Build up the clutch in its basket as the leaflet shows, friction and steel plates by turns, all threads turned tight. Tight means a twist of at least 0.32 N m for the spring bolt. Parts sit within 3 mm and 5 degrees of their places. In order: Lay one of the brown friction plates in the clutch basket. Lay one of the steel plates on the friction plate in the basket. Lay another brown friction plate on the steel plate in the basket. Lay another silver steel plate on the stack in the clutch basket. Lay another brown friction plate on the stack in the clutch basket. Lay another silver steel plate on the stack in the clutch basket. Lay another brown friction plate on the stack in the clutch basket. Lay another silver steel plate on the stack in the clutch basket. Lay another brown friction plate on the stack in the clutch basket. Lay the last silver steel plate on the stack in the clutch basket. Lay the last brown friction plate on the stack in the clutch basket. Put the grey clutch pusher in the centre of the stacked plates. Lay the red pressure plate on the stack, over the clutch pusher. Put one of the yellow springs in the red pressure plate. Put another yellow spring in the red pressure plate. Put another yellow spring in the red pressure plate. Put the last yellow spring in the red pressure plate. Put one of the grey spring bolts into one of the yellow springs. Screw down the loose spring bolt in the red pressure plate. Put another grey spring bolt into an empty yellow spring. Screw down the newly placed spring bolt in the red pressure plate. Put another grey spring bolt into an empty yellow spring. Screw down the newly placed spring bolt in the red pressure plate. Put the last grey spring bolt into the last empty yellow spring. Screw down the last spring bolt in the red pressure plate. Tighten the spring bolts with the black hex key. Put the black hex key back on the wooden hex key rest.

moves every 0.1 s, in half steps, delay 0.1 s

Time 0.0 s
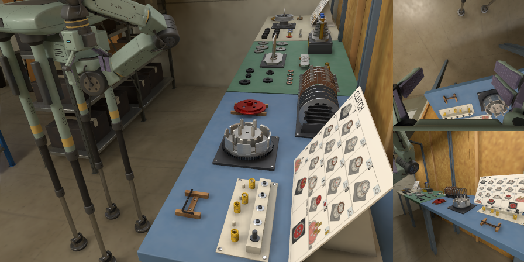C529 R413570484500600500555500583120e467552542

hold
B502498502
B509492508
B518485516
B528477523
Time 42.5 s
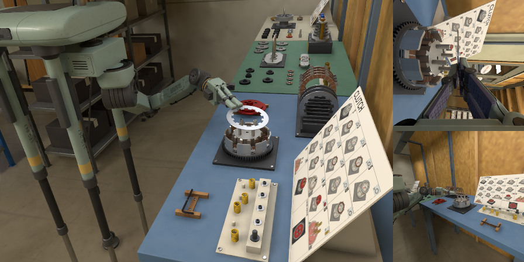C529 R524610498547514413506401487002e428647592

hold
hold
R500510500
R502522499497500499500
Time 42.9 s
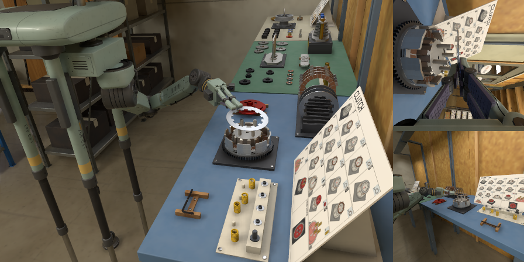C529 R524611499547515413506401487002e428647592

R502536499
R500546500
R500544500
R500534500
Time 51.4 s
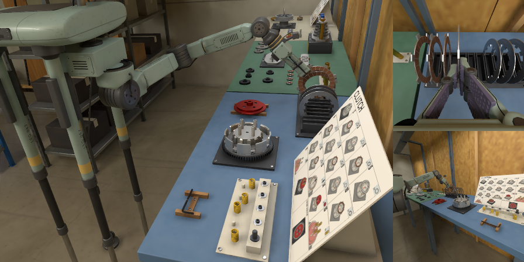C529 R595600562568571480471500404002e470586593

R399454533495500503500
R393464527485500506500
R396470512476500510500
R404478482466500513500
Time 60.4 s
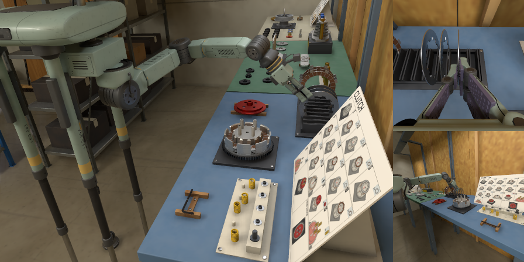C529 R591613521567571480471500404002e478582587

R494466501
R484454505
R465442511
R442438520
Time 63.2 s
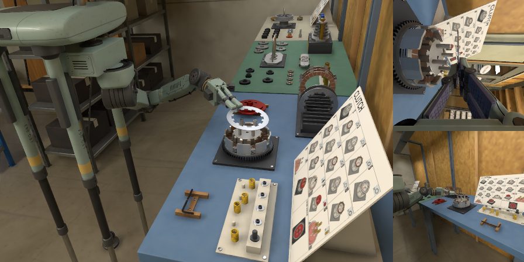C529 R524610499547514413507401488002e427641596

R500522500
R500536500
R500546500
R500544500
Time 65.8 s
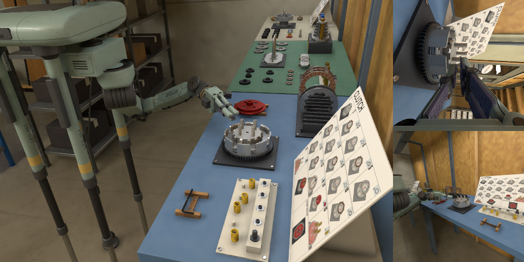C529 R522619505547514413507401487006e418646593

R529460538517496490500
R552466553526494485500
R574476563535492480500
R587488570541492479503
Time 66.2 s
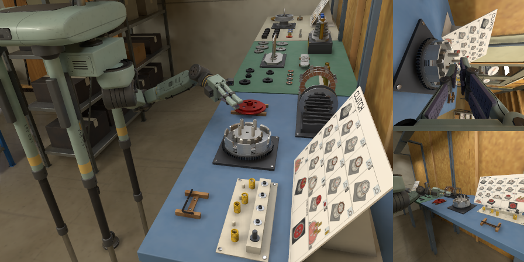C529 R529611514551523417499404472006e425634599

R593492573544492477500
R593494573545494478500
R594492575548494479500
R593492573549496481500
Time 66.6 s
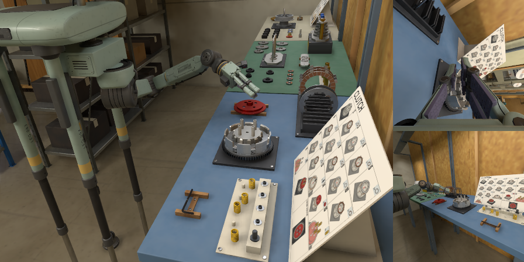C529 R549609529559540430487419443009e437620604

R597492575550498482500
R598494577551498484503
R595494576552500486500
R593494576551502489503
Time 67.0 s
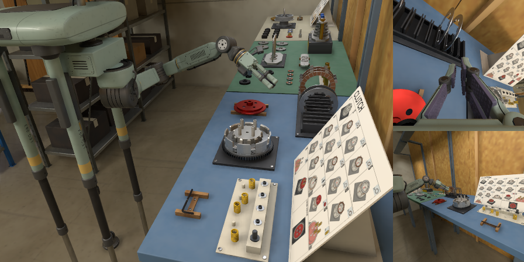C529 R569607545565555447479447418011e451605603

R593494576552502490500
R593494576552504493500
R583496567545504494500
R572496560541502495500
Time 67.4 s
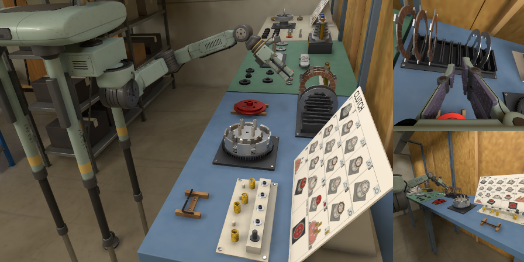C529 R588605561567567467473480406013e465592597

R553498543532502495500
R532500528520500498500
R515504514511500498500
R504504507
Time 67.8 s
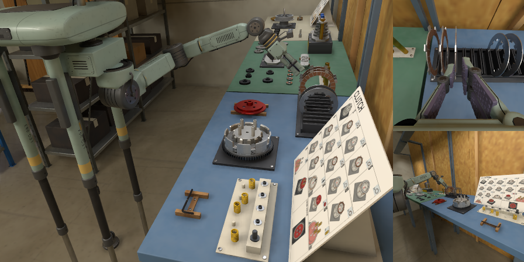C529 R598605569567571479471499404013e471588593

hold
hold
hold
hold
hold
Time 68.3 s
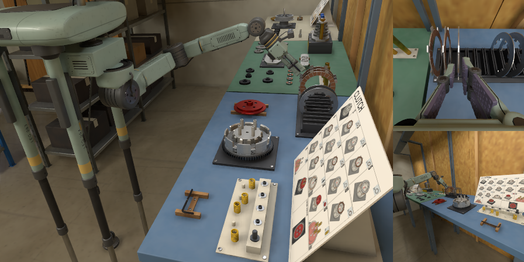C529 R598605569568571480471500404013e471588593

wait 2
R506508499
R514514496
R524524493
R529530490
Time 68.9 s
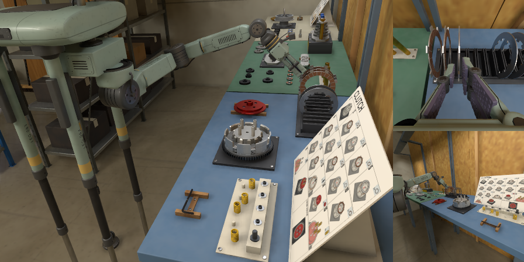C529 R601608568568571479471500404013e473589592

R525528492
R518518492
R510508497
hold
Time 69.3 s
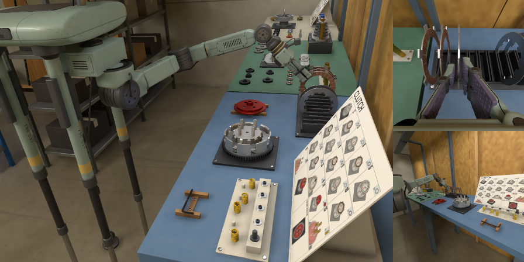C529 R605612567568571480471500404013e476591590

hold
R500500500500500500487
hold
hold
hold
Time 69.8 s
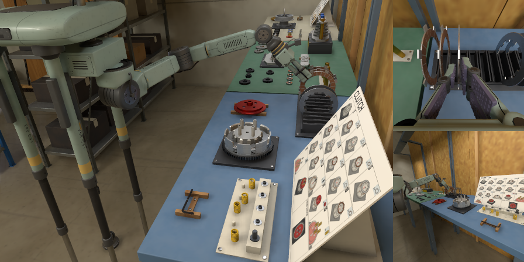C529 R605612567568571480471500404004e476591590

hold
hold
hold
hold
R500492500
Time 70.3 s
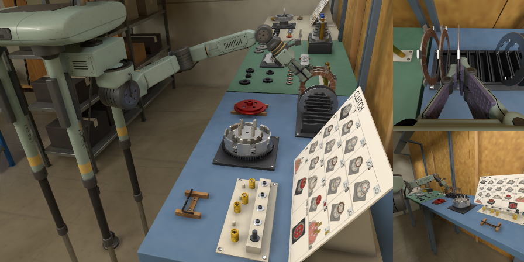C529 R605612567568571480471500404002e476591590

R498482501
R494466501
R487454505
R467448510
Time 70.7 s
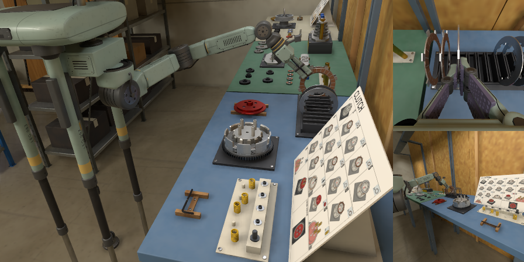C529 R604606567568571480471500404002e476588590

R446446518
R421448527498500501500
R404454533495500503500
R396462528489500504500
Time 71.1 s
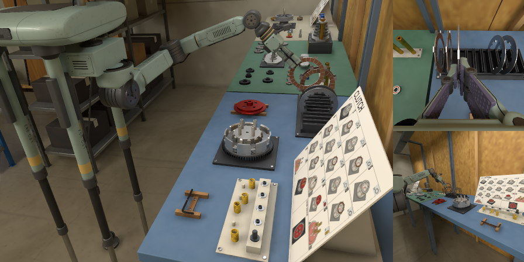C529 R588595572568571479472499404002e463584597

R397468518482500508500
R404476494472500512500
R414482464462500515500
R427492431456500516500
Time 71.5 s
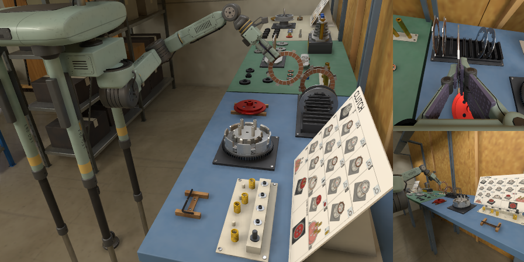C529 R568590571563570466473479406002e449586603

R433500409455498517500
R435504397455498517500
R435506392455500517500
R437510391455500517500
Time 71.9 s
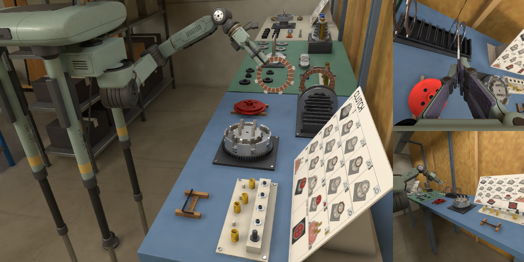C529 R554590550556563446479448417002e443593605

R437514391455498517500
R436520394455498517500
R437524396456500516500
R439530395456500516500
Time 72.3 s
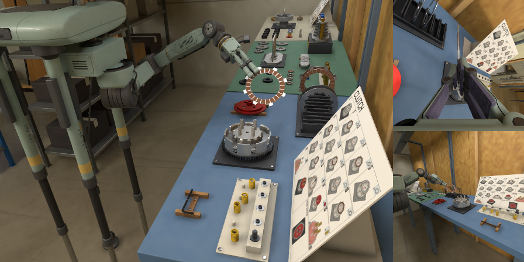C529 R541594528551549429488423438002e437605606

R440534396456500516500
R441540403456498516500
R445544409453498516500
R457546430458500515500e474596476
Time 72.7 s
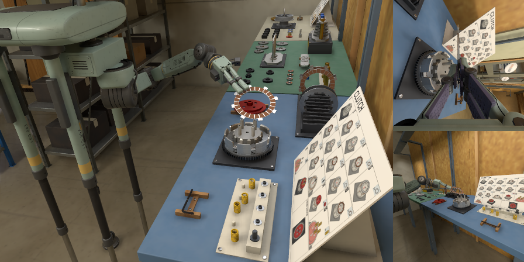C529 R530602507548530418499406465002e431620604

R468544445461500513500
R479536464469498511500
R488524479481500507500
R493514492491500505500
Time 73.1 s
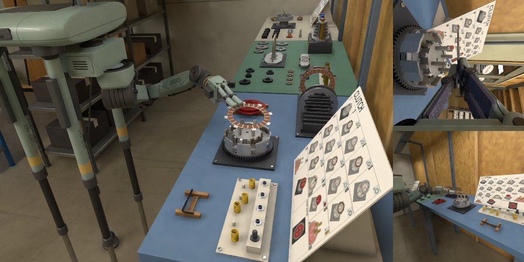C529 R525610499547514413506401487002e426636599

R499504498
R500500500500500500500
hold
hold
